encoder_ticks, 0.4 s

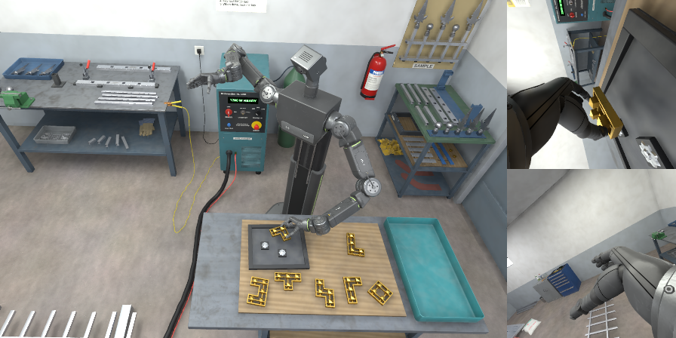R joints 36 113 -1 139 -130 68 -26, 441 -358 671, 94 24 -24, 28 -95 13, 81, tips 13 -10 103, 18 89 104, 3 90 105, -11 90 102, -24 88 86. L joints 13 48 -37 88 -67 49 28, 466 190 91, 68 -41 -61, 52 86 0, 36, tips 13 -6 105, 12 -70 105, 5 -38 52, -9 -35 47, -18 -36 43. Torso joints 917. Base. Camera 1307 575 1446, -57 -40 -71, -61 79 4
2459,3332,2032,3628,570,2819,1754,81,13,-10,103,18,89,104,3,90,105,-11,90,102,-24,88,86,2195,2598,1627,3051,1290,2604,2371,36,13,-6,105,12,-70,105,5,-38,52,-9,-35,47,-18,-36,43,917,0,0,2048

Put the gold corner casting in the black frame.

2465,3332,2030,3630,571,2820,1753,81,13,-10,103,18,89,104,3,90,105,-11,90,102,-24,88,86,2357,2470,1540,2868,1260,2814,2268,21,14,-31,101,15,-47,101,5,-38,52,-9,-35,47,-18,-36,43,917,0,0,2048
